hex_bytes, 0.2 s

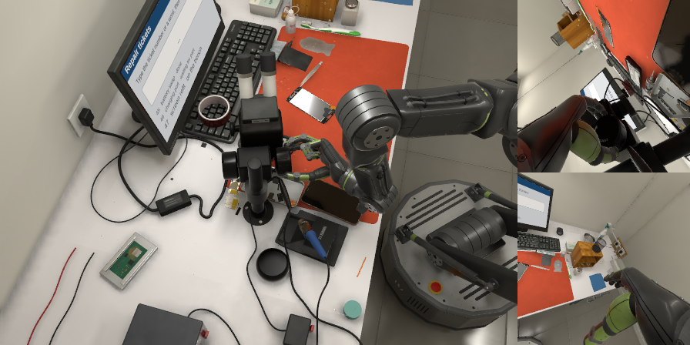R 465 661 962, 0 100 0, -49 0 87, 96, tips 15 -12 123, 21 106 124, 4 106 125, -13 107 122, -28 104 102. L 41 1015 612, -100 9 3, -3 2 -100, 59, tips 15 -9 125, 23 -83 125, 6 -84 125, -10 -43 56, -22 -42 51. Camera 1926, -3 87 50, 100 3 0

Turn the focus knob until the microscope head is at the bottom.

8008008008008008000008008008008008008008008008008008008008008008007EF80F7FB7DA7F7C418BA800817800800800800800800800800800800800800800
